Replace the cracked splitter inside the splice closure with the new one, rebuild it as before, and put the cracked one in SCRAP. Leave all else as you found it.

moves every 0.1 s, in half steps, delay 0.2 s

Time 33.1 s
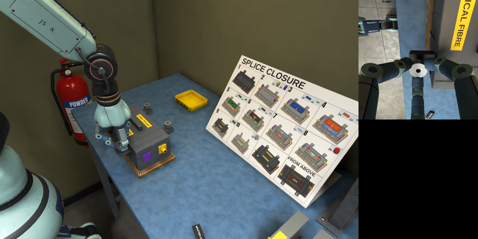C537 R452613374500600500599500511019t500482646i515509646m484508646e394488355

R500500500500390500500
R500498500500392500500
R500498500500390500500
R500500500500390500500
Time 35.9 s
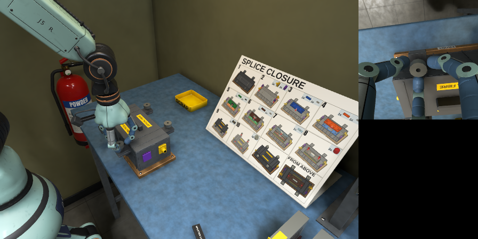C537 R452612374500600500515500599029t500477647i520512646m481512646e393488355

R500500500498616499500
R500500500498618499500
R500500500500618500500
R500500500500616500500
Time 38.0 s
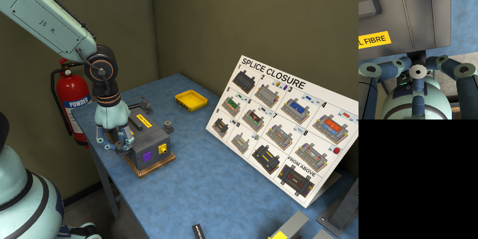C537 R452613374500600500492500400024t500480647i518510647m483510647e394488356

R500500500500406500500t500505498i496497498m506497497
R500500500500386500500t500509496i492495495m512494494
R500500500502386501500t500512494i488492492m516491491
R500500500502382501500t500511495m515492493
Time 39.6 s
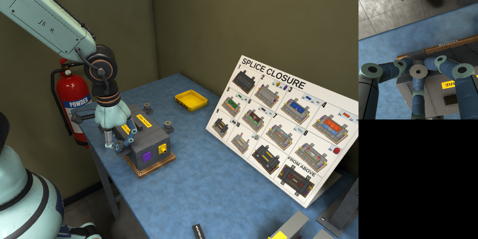C537 R452613374500600500508500600019t500482646i516509646m485509646e394488355

R500500500500386500500
R500500500500382500500
R500500500500384500500
R500500500500382500500
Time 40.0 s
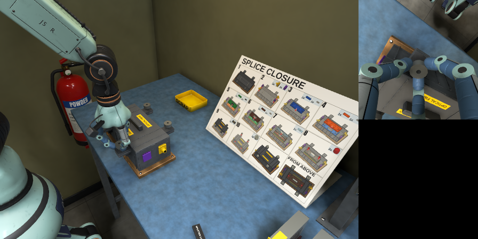C537 R452613374500600500428500569019t500482646i516509646m485509646e394488356

R500498500500390500500
R500494500500432500500
R500492500500476500500i486492493m513492493
hold
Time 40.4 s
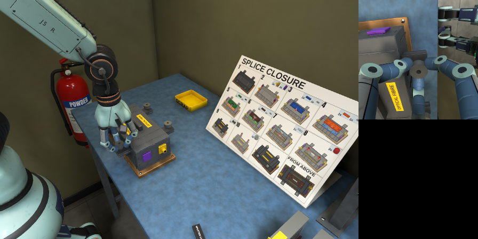C537 R452613374500600500400500495019t500482646i516509646m485509646e394488356

hold
hold
R498486499500508500500t500509496i488493493m512494493
R502472497500520500500i488494494m511494494
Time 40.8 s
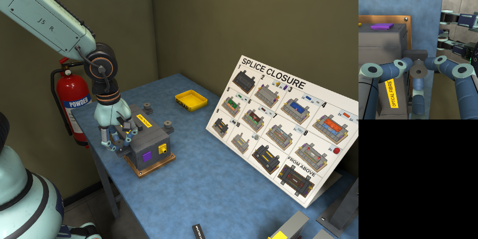C537 R452612374500600500400500490019t500482646i516509646m485509646e393488355

R522458488500542500500t500508497i489494495m511494495
R546454477500560500500m510495495
R572470465500568500500
R594490453500572500500t500507497i490494495
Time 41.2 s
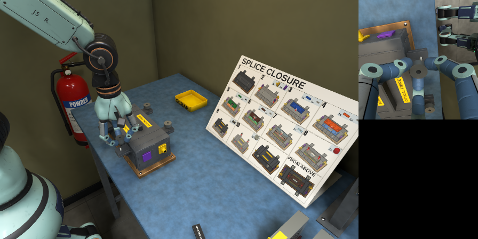C537 R455605372500600500401500513020t500482646i516509646m485509646e390488354

R603500450499572502500
R604502448500572500500
R604502448498572499500
R602502448498570499500
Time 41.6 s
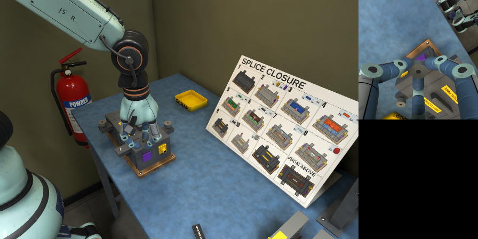C537 R475603362499600500423499563020t500482646i516509646m485509646e402490356

R603502450498570499500i490495495m509495496
R602506448498572499500
R591530454498572499500
R583556458498574499500
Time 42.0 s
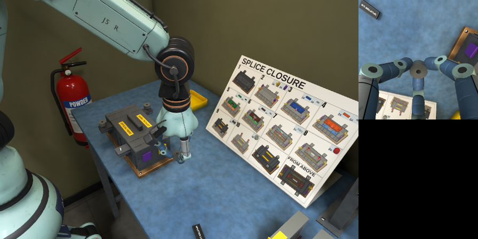C537 R498603350499600500466499594020t500482646i516509646m485509646e421496354

R573576463498574499500
R565588468498572499500
R555586473499568497500
R544576479499558497500
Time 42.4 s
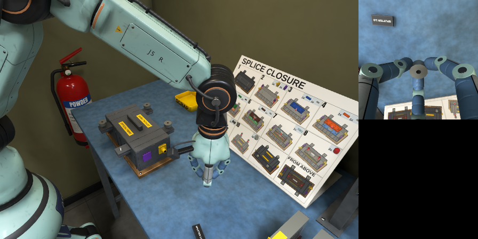C537 R515616341499600500522500598020t500482646i516509646m485509646e439508350

R527564487498546499500
R513552494498534499500
R506538499499526497500
R502524501499516497500
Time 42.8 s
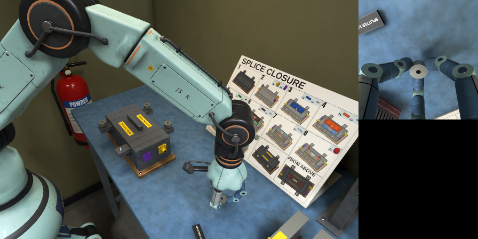C537 R523630336499600500556501583020t500482646i516509646m485509646e452520347

R499512502500508500500
R499504502500502500500
hold
hold
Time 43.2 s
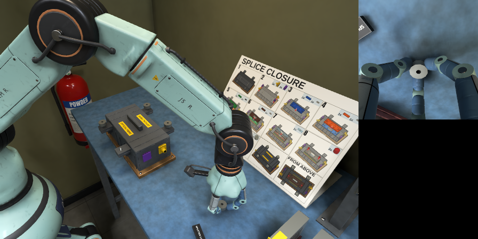C537 R524636336499600500567500574020t500482646i516509646m485509646e454523347

Rt500505498i492496496m507496497
Rt500502499i497499499m502499499
R500498500t500499500i501500500m499501500
Rt500497500i503501500m497502500
Rt500495500i504502500m496502500
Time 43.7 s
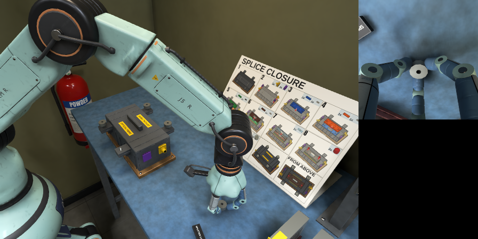C537 R524636336500600500567500574021t500482646i516510646m484509647e454523347

Rt500494500i505503500m495503500
Rt500496500i503502500m497502500
hold
R500498500
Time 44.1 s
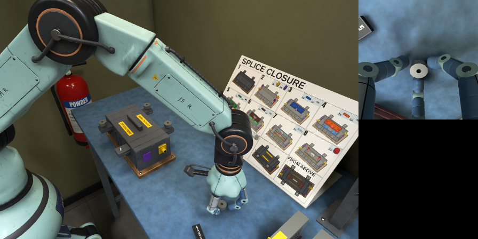C537 R524636336500600500567500574032t500476647i521512647m479512647e454523347

R500488500
R500474500
R500466500
R500468500
R500480500
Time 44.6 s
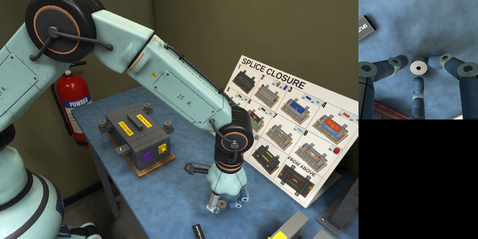C537 R524633336500600500567500574034t500475647i521513646m479513647e453521347

hold
hold
hold
R495486508500520500500
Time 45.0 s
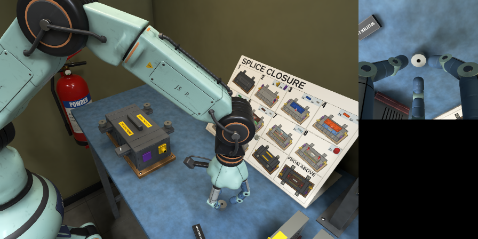C537 R524629336500600500567500574034t500475647i521513646m479513647e451519347

R488468519500544500500
R480448532500568500500
R474436540500588500500
R474428545500600500500
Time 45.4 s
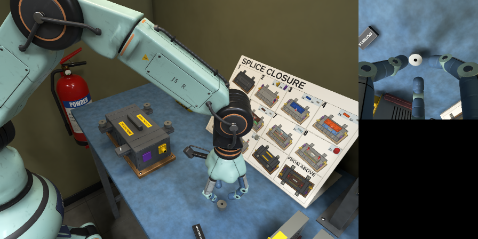C537 R522624339500600500582500557034t500475647i521513646m479513647e449517348

R472430548501604503500
R468440553501604503500
R463454562500606500500
R456476569500608500500
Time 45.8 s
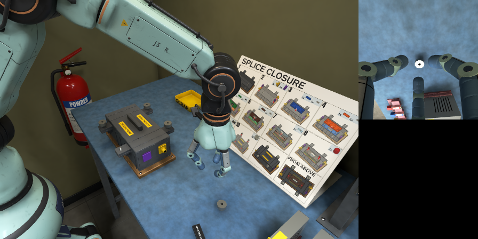C537 R516609350500600500599500485034t500475647i521513646m479513647e440508353

R452492579499608502500
R451498580501606503500
R451500580500606500500
R452500579500606500500
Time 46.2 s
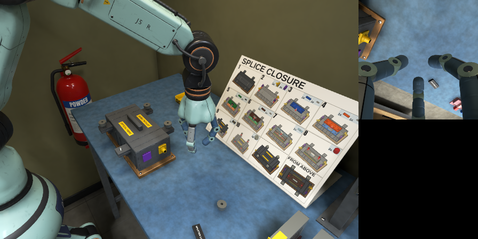C537 R507604366500600499557500418034t500475647i521513646m479513647e430502358

R452500579500606500500
R452500579502604501500
R453500577502602501500
R461500565500588500500
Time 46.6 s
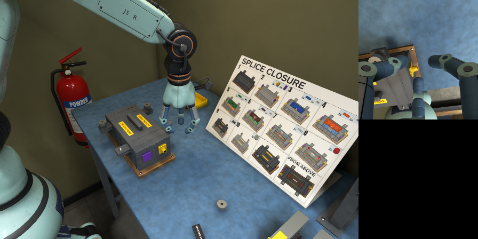C537 R496604384500600499480499402034t500475647i521513646m479513647e424499363

R468502551500572500500
R479506534502554501500
R488510519502536501500
R496508507500518500500
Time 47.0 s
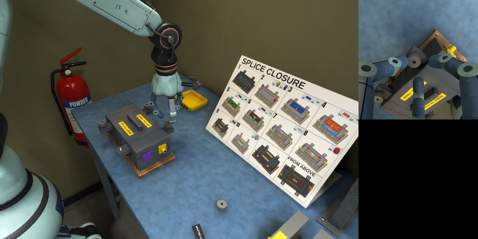C537 R488604397500600500427500432034t500475647i521513646m479513647e419498367

hold
hold
R501516498
R501530498
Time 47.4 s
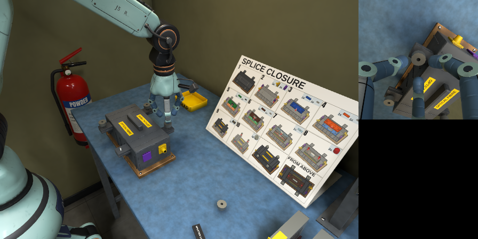C537 R487606399500600500419500441034t500475647i521513646m479513647e419498368

R502532501
R502526501
R498516499
hold
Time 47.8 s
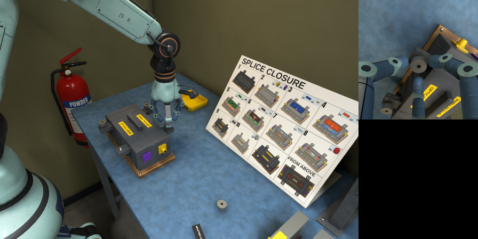C537 R487611399500600500419500441034t500475647i521513646m479513647e421499369

hold
hold
Rt500505500i496497500m504497500
R500502500
Rt500505500i496497500m504497500
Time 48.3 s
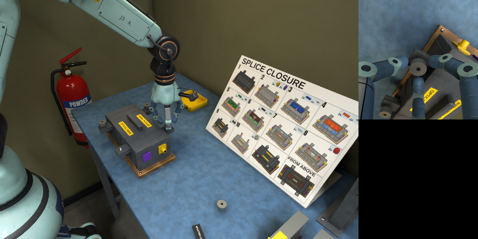C537 R487613399500600500419500441034t500475647i521513646m479513647e422500369

R500502500t500505500i496498500m505497500
Rt500505500i496498500m505498500
R500500500500492500500t500499500i496498500m501500500
R500500500502454501500t500503498i496498498m504497497
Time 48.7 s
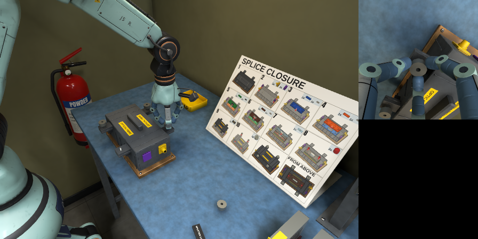C537 R487613399500600500419500441023t500481647i517510647m483510647e422500369

R500502500502412501500t500508496i492495495m510494494
R500500500500394500500t500512495i488492493m515493493
R501500498500392500500t500508497i492491495m513498495
R501500498501388498500t500508497i491490495m514498495
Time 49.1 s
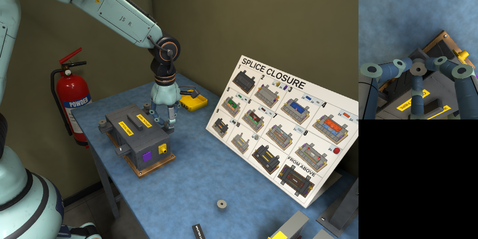C537 R487613399500600501444500417020t500482646i515511647m483507646e423500369

R503498499501390498500t500509496i490490494m515497494
R503498499500390500500t500511495i488489492m516496493
R502500501500390500500
R502500501502388501500m515497493
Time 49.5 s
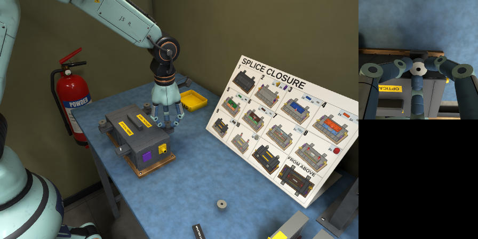C537 R487613399500600500524500403019t500482646i515510646m484507646e422500369

R502498501503390499500i488490493
R502500501501390498500
R502500501501390498500
R502498501500388500500
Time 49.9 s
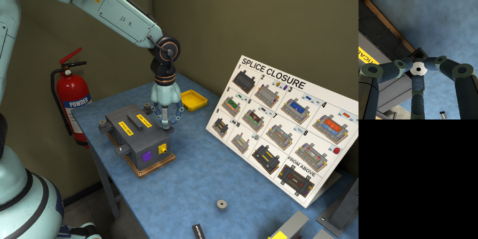C537 R487613398499600500583501444019t500483646i516509646m485507646e422500369

R502498501500392500500
R501500503500392500500
R501500503502388501500
R501498503502388501500
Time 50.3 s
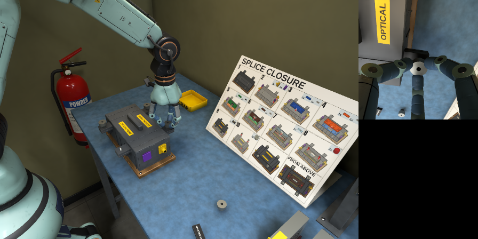C537 R487613398500600500594500534019t500483646i516509646m485508646e422500369

R499498502501390498500i487489492m515497493
R499500502501390498500
R499498502500388500500
R499498502500390500500
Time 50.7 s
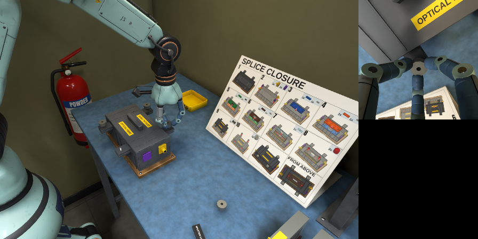C537 R487613399500600500547500588019t500483646i516509647m485508646e422500369

R497500501500388500500
R498498499500388500500
R498498499500388500500
R498498499502390501500
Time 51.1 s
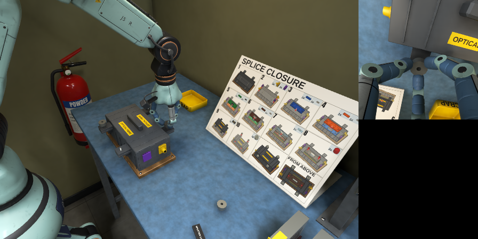C537 R487613399500600500456500590019t500483646i517509647m486508646e423500369

R498498499502390501500
R499500497501390498500
R499498497501396498500
R499498497500436500500
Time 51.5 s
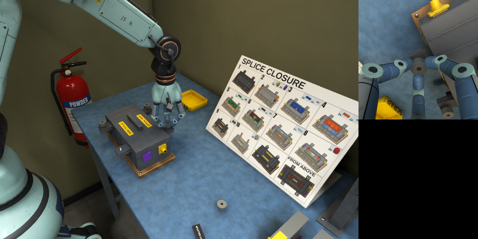C537 R487613399499600500407499537019t500483646i517509647m486509646e423500370

R500500496500478500500
hold
hold
R501498498t500507497i489492494m510497496
